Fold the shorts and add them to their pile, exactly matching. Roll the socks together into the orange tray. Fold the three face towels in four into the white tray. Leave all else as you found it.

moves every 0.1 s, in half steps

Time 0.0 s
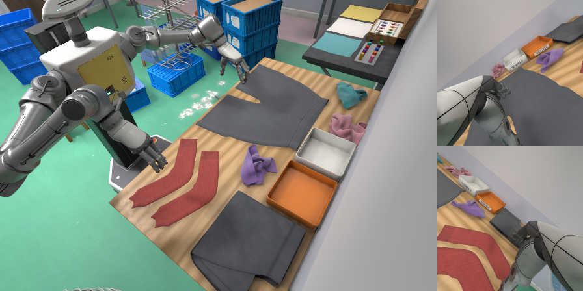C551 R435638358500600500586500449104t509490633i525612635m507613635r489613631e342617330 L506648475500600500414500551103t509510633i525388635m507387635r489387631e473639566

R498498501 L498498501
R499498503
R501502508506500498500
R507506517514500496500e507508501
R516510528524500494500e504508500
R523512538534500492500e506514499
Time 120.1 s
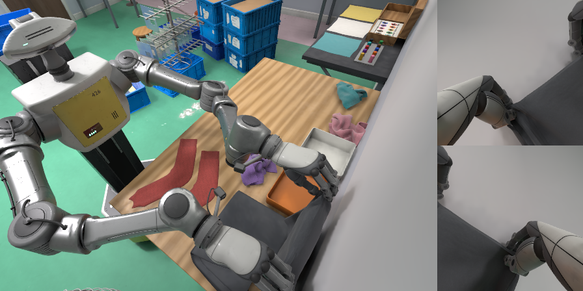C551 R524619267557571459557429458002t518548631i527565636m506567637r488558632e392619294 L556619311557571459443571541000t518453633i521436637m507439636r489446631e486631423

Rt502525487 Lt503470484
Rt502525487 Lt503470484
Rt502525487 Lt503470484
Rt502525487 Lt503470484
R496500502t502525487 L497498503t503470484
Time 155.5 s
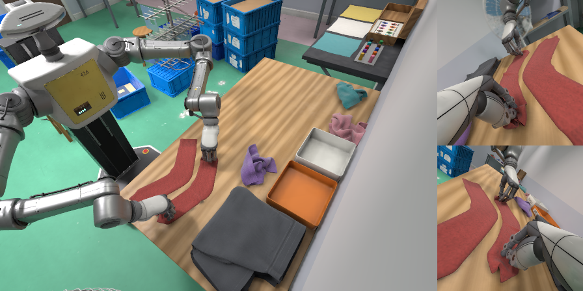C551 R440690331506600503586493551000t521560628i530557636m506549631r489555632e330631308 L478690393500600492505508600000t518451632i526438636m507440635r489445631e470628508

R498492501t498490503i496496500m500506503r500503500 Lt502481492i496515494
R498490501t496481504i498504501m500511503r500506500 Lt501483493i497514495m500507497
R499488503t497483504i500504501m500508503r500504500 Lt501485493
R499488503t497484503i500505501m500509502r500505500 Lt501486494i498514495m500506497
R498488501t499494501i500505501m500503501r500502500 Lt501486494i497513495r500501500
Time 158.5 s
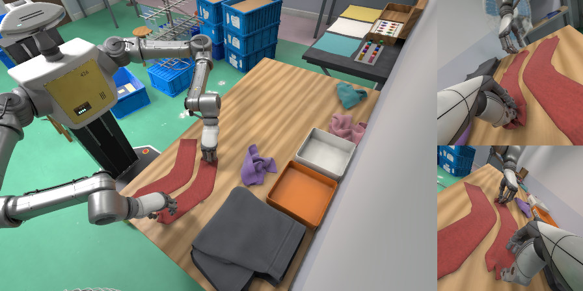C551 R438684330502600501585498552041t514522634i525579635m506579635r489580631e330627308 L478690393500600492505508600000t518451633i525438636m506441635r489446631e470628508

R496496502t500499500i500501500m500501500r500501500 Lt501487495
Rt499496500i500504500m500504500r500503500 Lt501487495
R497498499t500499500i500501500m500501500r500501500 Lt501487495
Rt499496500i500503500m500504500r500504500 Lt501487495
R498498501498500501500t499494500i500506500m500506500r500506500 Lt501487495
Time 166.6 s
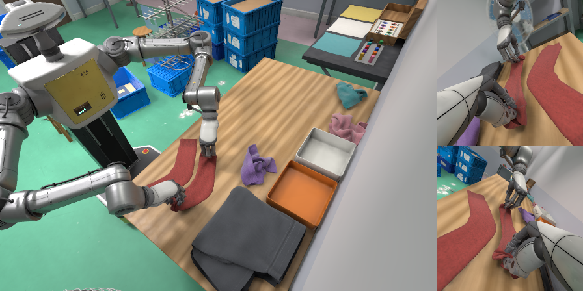C551 R448682339504600504577494563004t517543632i524562635m506564634r489560632e341628312 L478681393500600492505508600000t518452633i525438636m506441635r489446631e470624508

Rt500511496 Lt501487495
Rt500511496 Lt501487495
Rt500511496 Lt501487495
R498490501t500511496 L496490502t501487495
R500478500t500511496 L494480502t501487495
R500466500t500511496 L493468503t501487495
R501462502t500511496 L493462503t501487494
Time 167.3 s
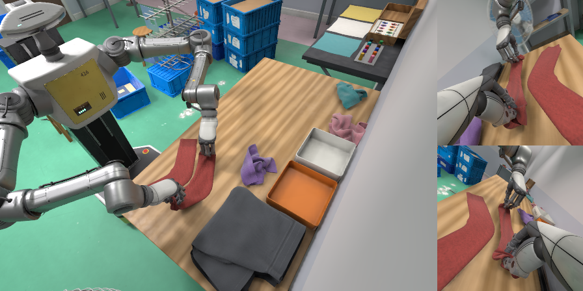C551 R448678339505600504577494563004t517543632i524562635m506564634r489560632e341627312 L477678393500600492505508600000t518451633i525438636m506441636r489446631e470622509

R501460502t500511496e510480502 L493458503t501487494
R500462500t500511496e510480502 L493460505t501487494
R498462501t500511496e507478501 L492464506t501487495
R495466504t500511496 L490466507t501487495
R490468507t500511496 L488468507t501487495
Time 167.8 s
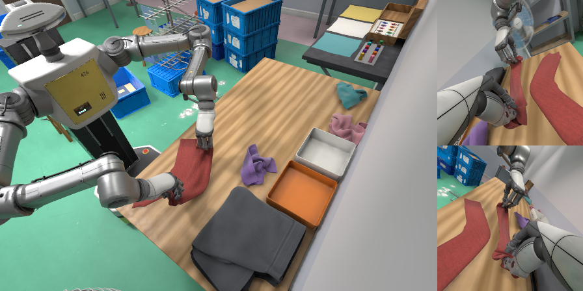C551 R449670339505600504577494563004t517543632i524562635m506564634r489560632e341621311 L476670394500600492505508600000t518452633i525438636m506441635r489446631e470617510

R486470508t500511496 L486468508t501487495
R484476509t500511496 L486474508t501487495
R485482511t500511496 L486482508t501487495
R487490510t500511496 L489492509t501487495
R490498507t500511496 L489500509t501487495
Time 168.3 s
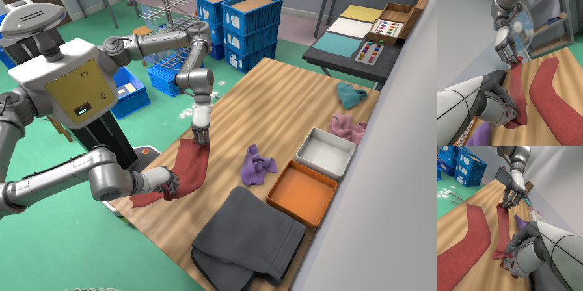C551 R445664342505600503577494563004t517543632i524562635m506564634r489560632e338618310 L473664396500600492505508600000t518451633i525438636m506441636r489446631e469614513

R490504507t500511496 L490506507t501487494e500498500
R490508507t500511496 L490508507t501487494
R488512507t500511496 L490510507t501487494
R487514510t500511496 L488512507t501487495
R487512510t500511496 L486512508t501487495
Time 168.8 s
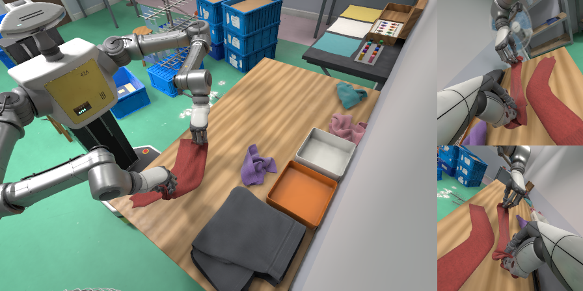C551 R443666343504600504577494563004t517543632i524562635m506564634r489560632e336619310 L470666398500600492505508600000t518452633i525438636m506441635r489446631e469615514

R485512511t500511496 L483512512t501487495
R481514512t500511496 L482516514t501487495
R480516513t500511496 L480516515t501487495
R479518516t500511496 L479516516t501487495
R477518517t500511496 L476518515t501487495
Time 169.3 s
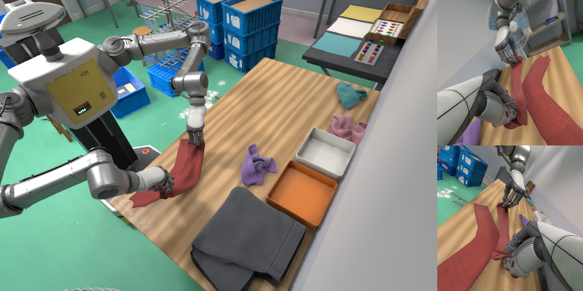C551 R439671346505600504577494563004t517543632i524562635m506564634r489560632e333621308 L466670401500600492505508600000t518451633i525438636m506441636r489446631e468617518

R476518515t500511496 L476520515t501487495
R477518517t500511496 L477520517t501487495
R477520517t500511496 L477520517t501487494
R479520516t500511496 L479520516t501487494
R479522516t500511496 L478522514t501487494
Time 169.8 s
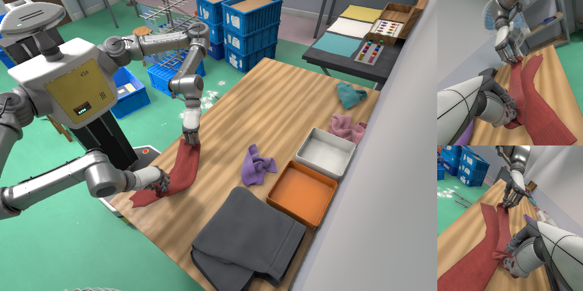C551 R433676350505600503577494563004t517543632i524562635m506564634r489560632e328624307 L461676405500600492505508600000t518452633i525438636m506441636r489446631e467620521

R478524514t500511496 L480522513t501487495
R478526514t500511496 L478524514t501487495
R479528516t500511496 L479528516t501487495
R480528515t500511496 L479530516t501487495
R480528515t500511496e488510498 L479528516t501487495
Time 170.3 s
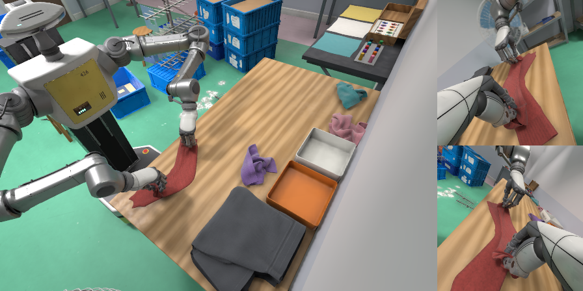C551 R428683354505600504577494563004t517543632i524562635m506564634r489560632e325628307 L455683408500600492505508600000t518452633i525438636m506441635r489446631e466625525

R480526513t500511496 L480526513t501487495
R481524512t500511496 L481524512t501487495
R485520511t500511496 L485522511t501487495
R488516507t500511496 L488516507t501487495
R492508506t500511496 Lt501487494
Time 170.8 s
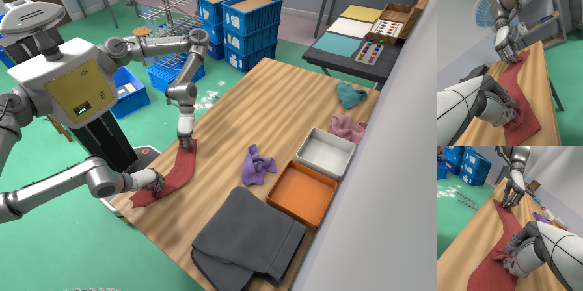C551 R424689357504600504577494563004t517543632i524562635m506564634r489560632e322630307 L452689411499600492505508600000t518451633i525438636m506441636r489446631e465630527

Rt500511496 L496502502t501487494
Rt500511496 Lt501487494
Rt500511496 Lt501487495
Rt500511496 Lt501487495
R498500501t500511496 L498500501t501487495
R498504501t500510496 L498504501t501487495
R498506501t500507498i499494498m500497499r500501500 L498506501t500492496i498509496m500504498r500498500
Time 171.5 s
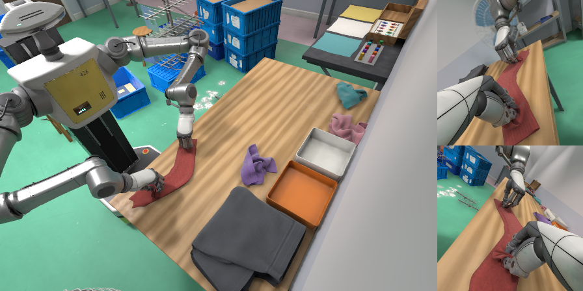C551 R424690357505600504577494563004t517543632i524562635m506564634r489560632e322631307 L451690411500600492505508600000t518452633i525438636m506441635r489446631e465631527

R498506501t499500500i500499499m500499500r500504500 L499506503t499502499i499503498m501498499r500493500
Rt499493502i501503501m500502501r500507500 Lt498512501i500497499m501494500r500492499
Rt499492502i501504501 Lt498513502i500496500m501493500r500491500
Rt499493502i500504501m500503501 Lt498514502i500495500m500494500r500493500
Rt499494501 Lt498511502i500499500m500498500r500497501
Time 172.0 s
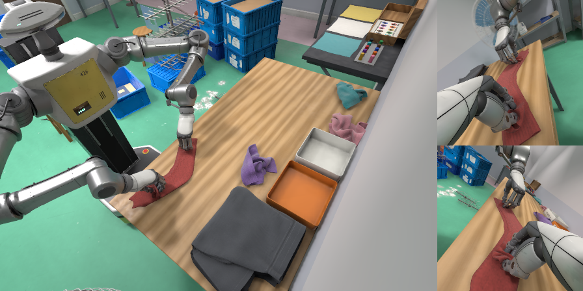C551 R424691357505600504577494563012t516537634i525565636m506566635r489566632e322631307 L451691411500600492505508600009t517460633i525434635m507434635r489435631e465631527

R497500499t499492501i500505500m500504500r500503500 Lt498512502i500498500m500498501r500497500
R495502498t499494501i500502500m500502500r500501500 L499502503502500499500t498512502
R495502498499500503500t498491501i500505500m500505500r500503500 L500502504t498513501i500497500m500498500r500497500
R495502498t499493501i500503500m500501500r500501500 L498504505503500501500t498511501
R494500496t498489500i500507499m500505500r500504500 L500504504503500501500t498511501i500497500m500497500r500497500
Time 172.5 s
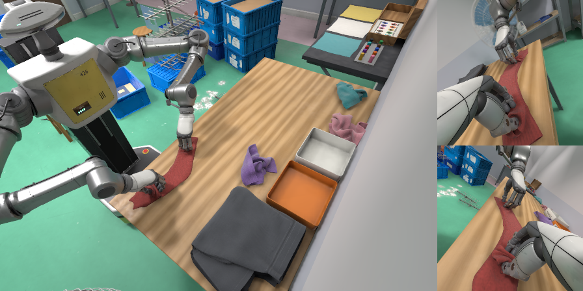C551 R423691357504600503577495564021t516533634i525570635m506570635r489569632e322631307 L451691412500600493506507600020t515469634i525432635m507432635r489431631e465630527

R494500496i500504500m500502501r500502500 L500504504t498510501m500497500r500497500
R494502496498500501500t498488500i500505500m500505500r500505500 L500502504502500499500t498511501i500497500m500497500
R494502496i500501501m500504500 L499502507t498511501i500497500m500497500r500498500
R494500496t498489500i500504500m500507499r500506500 Lr500498500
R494500496i500502500r500503500 L501504506t498510501i500497500m500497500r500497500
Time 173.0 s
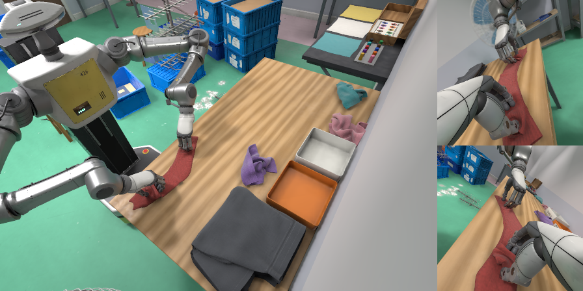C551 R422691355503600502577496564036t514524634i525576636m507576635r489575632e321630306 L451691412500600495506505600029t515473634i525428635m507428635r488428631e465630527

R495500498t498490500i500505500m500507500r500505500 L500504504502500499500m500498500
R495500498i500505500m500503500r500504500 L501502506t498510501i500497500m500497500r500498500
R495500498498500501500t499492500i500507500m500502501r500505500 Lm500498500
R494500496t499494500i500506499m500502500r500504500 L499504507t498509501i500498500m500498500r500498500
R494500496t499494500i500506500m500503500r500504500 Lr500498500
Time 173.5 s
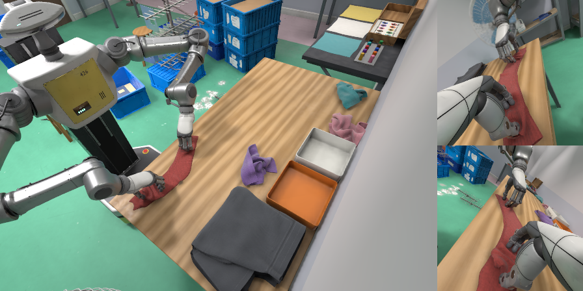C551 R421691354503600502577497564055t512513634i525585635m507583635r489583632e320630306 L451690413500600496506504600036t514477634i525424635m507424635r488424631e465629527

R495500498i500506500m500504500r500504500 L499504507t498509501i500498500m500498500r500497500
R495500498t499496500i500502500m500504500r500504500 L501504506503500501500m500498500
R495500498t500501500i500501500m500505500r500504500 Li500498500m500498500r500498500
R494500496499500503500t500503500i500501500m499504500r500504500 L498504505t499508500i500498500m500498500r500498500
R495500498t500502500i500503500m499504500r500504500 L499504507
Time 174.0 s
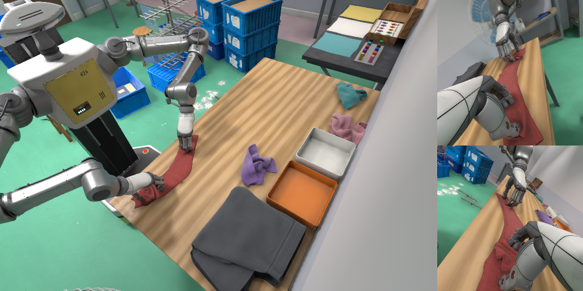C551 R420691354503600502577497564064t512510634i525590635m507590635r489588632e319629306 L451690414500600497506503600040t514479635i525422635m507422635r488421631e465628527

R495500498t500500501i500503500m499504500r500503500 Lt499509500i500498500m500497500r500498500
R495500498t500499500 L498504505i500498500
R494500496t499497500i500504500m500504500r500503500 L498504505t498509500i500497500m500497500r500498500
R495500498i500502501 L499504507r500498500
R495498498t499495500i500504500m500504500r500505500 L499504507502500499500t498509500i500497500m500498500r500497500
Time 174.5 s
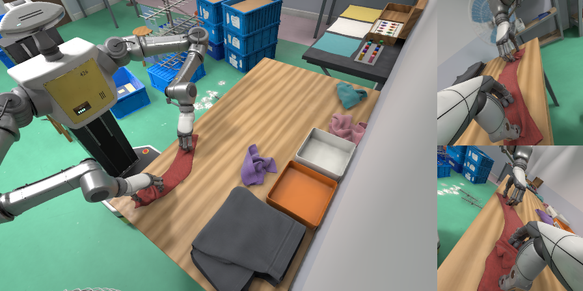C551 R419691353502600501577498564070t512509634i525595635m506596635r488593632e318629306 L451690415500600497506503600046t513482634i525419635m507418635r488418631e465628528

R495498498t500498500i500502500m500502500r500502500 Lt499509500m500498500
R495500498t499495500i500504500m500504500r500505500 L500502504t498510500i500497500m500498500r500498500
R495500498 L498502505t499507500
R496500500498500501500 L498502505t499505500r500499500
Rt500499500m500499501 Lt500497500i500501500m500501500r500501500
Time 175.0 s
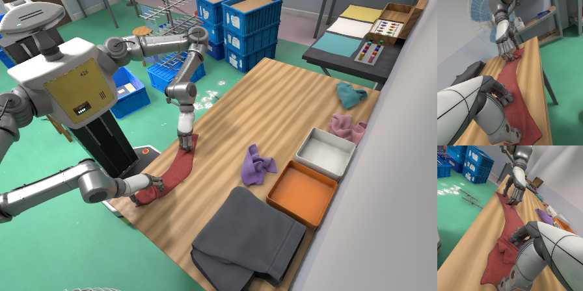C551 R418691352502600501577498564082t511504634i525601636m506602635r488599632e317629306 L451691416500600498506502600056t512488634i525416635m507416635r488416631e465628528

Rm500498501 Lt501488499i500505500m500503500r500505500
Ri499499500m500497501 Lt501482498i499509499m499504499
Lt501483498i499508499m499505499r500505500
Ri500498500m500497500 Lt500491499i500506500m500505500r500505500
R497500499i500498500m500496500 Lt499499500i500502500r500506500
